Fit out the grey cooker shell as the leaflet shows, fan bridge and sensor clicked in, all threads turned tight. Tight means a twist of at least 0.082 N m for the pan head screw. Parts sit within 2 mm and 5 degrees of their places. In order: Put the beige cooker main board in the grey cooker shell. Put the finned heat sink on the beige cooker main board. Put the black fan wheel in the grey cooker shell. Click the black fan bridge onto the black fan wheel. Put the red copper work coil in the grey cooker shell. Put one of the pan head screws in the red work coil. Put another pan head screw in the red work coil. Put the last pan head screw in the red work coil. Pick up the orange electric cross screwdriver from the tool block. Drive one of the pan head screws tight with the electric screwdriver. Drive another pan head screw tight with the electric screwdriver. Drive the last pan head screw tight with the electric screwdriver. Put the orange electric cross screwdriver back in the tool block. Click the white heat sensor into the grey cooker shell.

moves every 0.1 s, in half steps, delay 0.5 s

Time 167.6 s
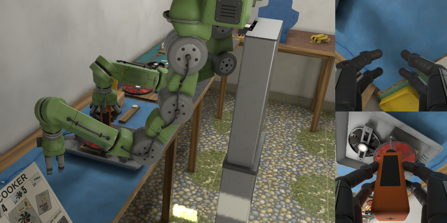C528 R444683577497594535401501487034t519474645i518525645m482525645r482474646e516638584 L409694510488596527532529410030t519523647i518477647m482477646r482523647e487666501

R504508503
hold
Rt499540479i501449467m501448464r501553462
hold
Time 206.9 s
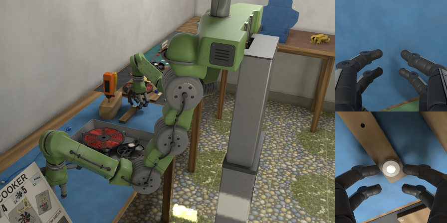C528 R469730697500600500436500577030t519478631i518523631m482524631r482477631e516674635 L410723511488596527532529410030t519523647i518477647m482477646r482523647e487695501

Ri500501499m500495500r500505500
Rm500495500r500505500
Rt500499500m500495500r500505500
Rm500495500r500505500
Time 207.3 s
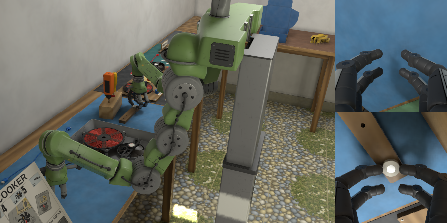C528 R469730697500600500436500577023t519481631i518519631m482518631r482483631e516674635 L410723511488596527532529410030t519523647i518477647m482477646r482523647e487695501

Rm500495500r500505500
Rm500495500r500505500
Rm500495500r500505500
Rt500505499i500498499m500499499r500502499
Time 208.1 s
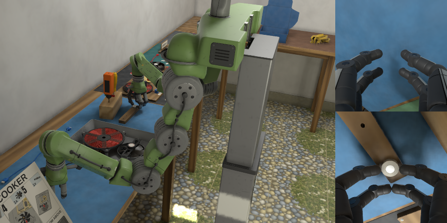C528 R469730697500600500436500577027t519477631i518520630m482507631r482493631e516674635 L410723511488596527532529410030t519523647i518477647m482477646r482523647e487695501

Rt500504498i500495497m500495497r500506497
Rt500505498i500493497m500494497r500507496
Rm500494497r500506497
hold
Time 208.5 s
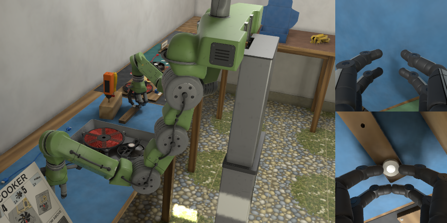C528 R469730697500600500436500577021t519482631i518519631m482507631r482494631e516674635 L410723510488596527532529410030t519523647i518477647m482477646r482523647e487695501

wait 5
R502498499
R502486499
R502468499
R502450499t500505498i500492497m500493497r500507497
R501442497t500506497i500491496m500492496r500508496
R502448499
R502460499
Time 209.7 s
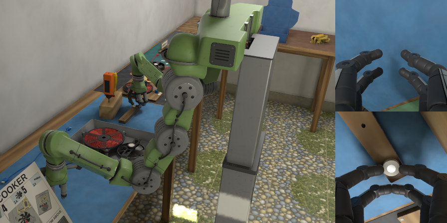C528 R469729697500600500436500577021t519482631i518519630m482507630r482495630e516673635 L410723511488596527532529410030t519523647i518477647m482477646r482523647e487695501

R502478499
hold
hold
R501488481500496500500e502492490
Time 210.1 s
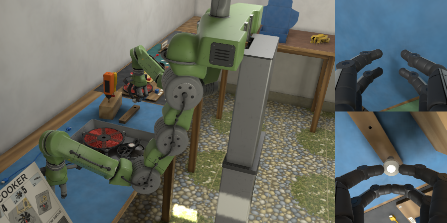C528 R469718697500600501436499577021t519483631i518519631m482506630r482495631e515670636 L410723511488596527532529410030t519523647i518477647m482477646r482523647e487695501

R501480459500490500500e507492474 Le500496500
R501484425500484500500
R500496396499478498500
R494498381499474498500
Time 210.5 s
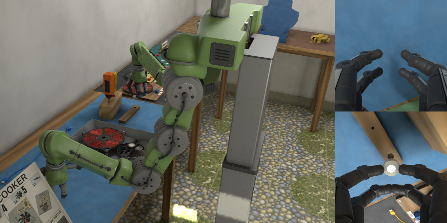C528 R469715697500600500436500577021t519483631i518519631m482506630r482495631e515668636 L410723511488596527532529410030t519523647i518477647m482477646r482523647e487695501

R487498373499470498500
R472498374497470499500
R458500377497472499500
R454502379497472499500
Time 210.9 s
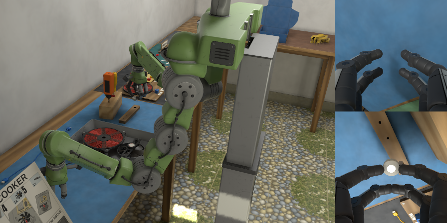C528 R469713682500600501428500569021t519483631i518519631m482506630r482495631e519669626 L410723511488596526532529410030t519523647i518477647m482477646r482523647e487694501

R460500377499470498500e504496460 Le500502500
R470498374499470498500
R474498374497470499500e506494465
R462496380497470499500e490488473 Le500498500
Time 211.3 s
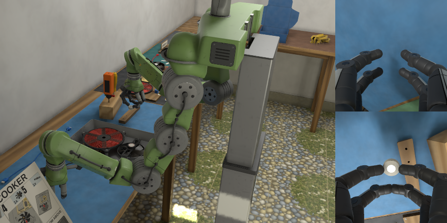C528 R463713656501600501415500552021t519483631i518519631m482506630r482495631e523672612 L410723510488596527532529410030t519523647i518477647m482477646r482523647e487694501

R446494388497470499500e468488478
R434492408498474501500e449490484
R431492430498478501500e442488488
R449502455498484501500
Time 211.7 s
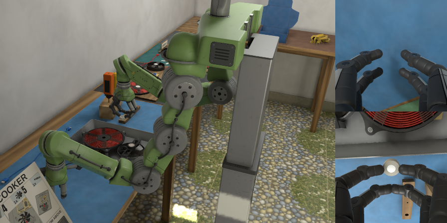C528 R456713629502600501405502532021t519483631i518519631m482506630r482495631e524672604 L409723510488596527532529410030t519523647i518477647m482477646r482523647e487694501

R470510473498490501500
R489510488
hold
hold
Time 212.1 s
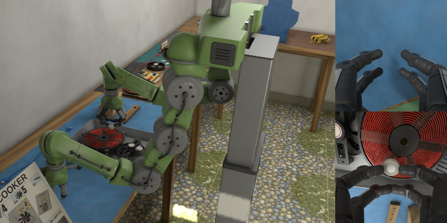C528 R443712609503600502401503513021t519483631i518519631m482506630r482495631e515669600 L409723510488596527532529410030t519523647i518477647m482477646r482523647e487694501

hold
R501498502
hold
R501498502
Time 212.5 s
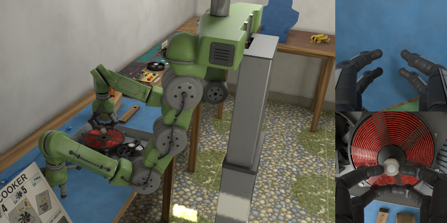C528 R439713606503600501400503509021t519483631i518519631m482506630r482495631e512669599 L410723510488596527532529410030t519523647i518477647m482477646r482523647e487694501

R502498504
hold
hold
hold
R502510499
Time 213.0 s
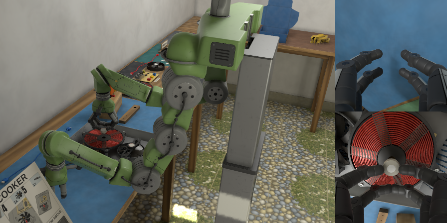C528 R438713606502600501400502509021t519483631i518519631m482506630r482495631e512669599 L409723510488596527532529410030t519523647i518477647m482477646r482523647e487694501

R501520497
R503522496
R504516498
R503510501
R503502501501500502500
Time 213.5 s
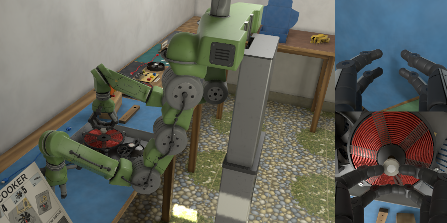C528 R438713606502600501400502509021t519483631i518519631m482506630r482495631e512670599 L410723510488596527532529410030t519523647i518477647m482477646r482523647e487694501

hold
hold
hold
hold
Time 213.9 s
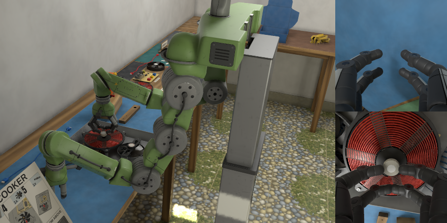C528 R438718606503600501400502509021t519483631i518519631m482506630r482495631e512672599 L409723510488596527532529410030t519523647i518477647m482477646r482523647e487694501

hold
R502500499
hold
R503500501
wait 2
R503504501
R503510501499500498500
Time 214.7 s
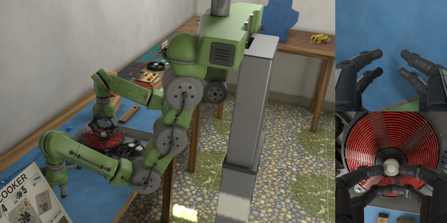C528 R438718606502600502400502509021t519483631i518519631m482506630r482495631e512672599 L409723510488596527532529410030t519523647i518477647m482477646r482523647e487694501

R503512501
R503510501
Ri500492497
hold
R503502501
hold
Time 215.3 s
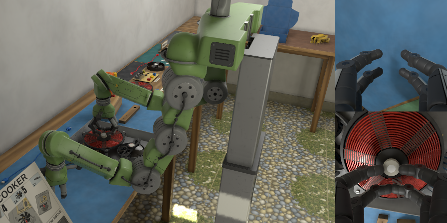C528 R439720606503600501400503509021t519483631i518519631m482506630r482495631e512673599 L410723510488596527532529410030t519523647i518477647m482477646r482523647e487694501

R503504501t500508495i500488495m500489493r500511493
R503508501t500516490i500478487m500479484r500521484
R503512501t500523484i500468477m500470473r500530472
R503518501t500525482i500466474m500468470r500531469
R503522501t500525481i500464473m500468470r500532469
R504526503i500465473
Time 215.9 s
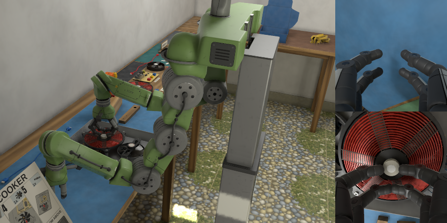C528 R439721606502600501400502509021t519483631i518519630m482506630r482495631e512673599 L410723510488596527532529410030t519523647i518477647m482477646r482523647e487694501

R503530501t501525482
R503530501
hold
hold
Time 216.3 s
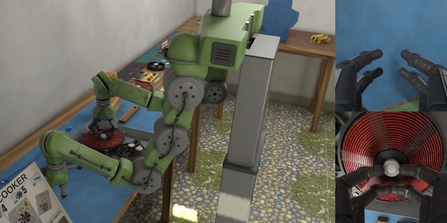C528 R439721605502600501400502509021t518483630i518520630m482506630r482496630e512674599 L410723510488596527532529410030t519523647i518477647m482477646r482523647e487694501

R504518503
R504508503
R503500501
R503492501
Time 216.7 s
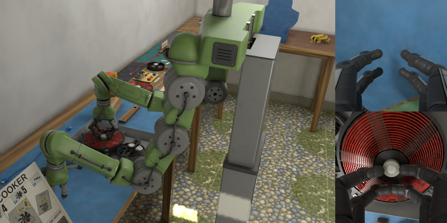C528 R438721605501600500400501509021t517483629i518520629m482506630r482496630e512674599 L410723510488596527532529410030t519523647i518477647m482477646r482523647e487694501

R503490501
R503492501
hold
Rt502525480i500464471
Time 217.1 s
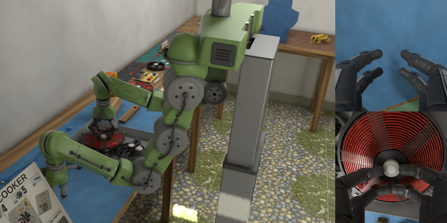C528 R438721605503600500400503509020t517483630i518519630m482506630r482496630e512674599 L409723510488596527532529410030t519523647i518477647m482477646r482523647e487694501

Rt502521486i500470480m500474479r500526478
R503498501t501507496i500488495m500489494r500511494
R503502501t500499499i500500499m500499500r500501500
Rt499498499i500501499m500501500r500499500
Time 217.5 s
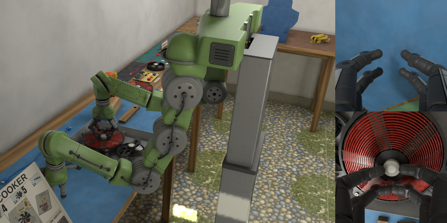C528 R439721605503600501400503509020t517484632i518520631m482506630r482496630e512673599 L409723510488596527532529410030t519523647i518477647m482477646r482523647e487694501

Rt499498499i500503499m500501499r500499499
Rt500497500i500503500m500502499r500498499
R503498501t500496499i500506500m500507499r500493499
R503482501t501494499i500510500m500513500r500485500
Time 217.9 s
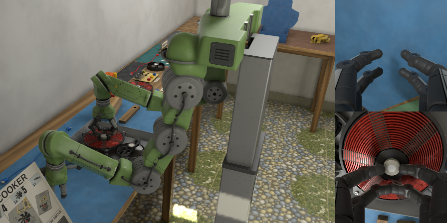C528 R439720605503600501400503509020t518483632i518519632m482506631r482495631e512673599 L410723510488596527532529410030t519523647i518477647m482477646r482523647e487694501

R503462501t501492499i500513504m500517500r500482500
R503442501t501495500i500509502
R503430501i500503499
R502424499i500498497e493440499 Le498502501
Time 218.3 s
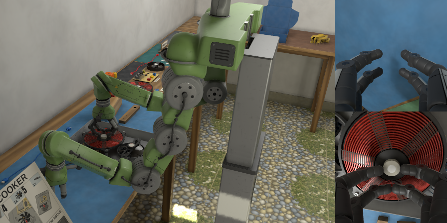C528 R439721605503600501400503509026t517480631i518523631m482509630r482492630e512673599 L409723510488596527532529410030t519523647i518477647m482477646r482523647e487694501

R502426499i500496497e494434501 Le496502502
R503440501i500496499
R503458501i500495500
R503478501i500496500
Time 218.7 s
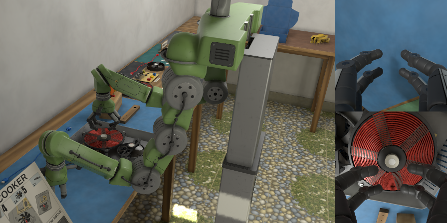C528 R439709606502600501400502509044t518473631i518534633m482525630r482475631e511668599 L410723510488596527532529410030t519523647i518477647m482477646r482523647e487694501

hold
hold
hold
hold
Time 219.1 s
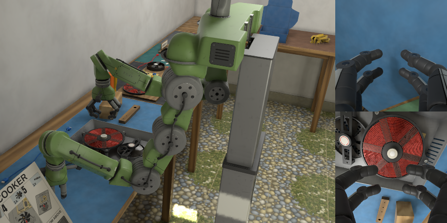C528 R439697605503600501400502509040t518473631i518529631m482526630r482474631e511657599 L410723510488596527532529410030t519523647i518477647m482477646r482523647e487695501

hold
hold
hold
hold
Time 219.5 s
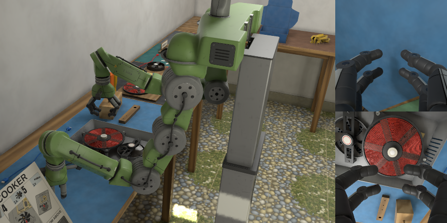C528 R439696605503600501400503509037t518473631i518527631m482526630r482474631e511656599 L409723510488596527532529410030t519523647i518477647m482477646r482523647e487695501

hold
hold
hold
hold
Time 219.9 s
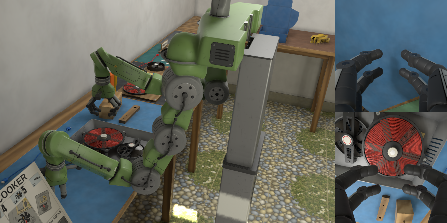C528 R439696605503600501400503509037t518473631i518527631m482526630r482474631e511656599 L410723510488596527532529410030t519523647i518477647m482477646r482523647e487695501

hold
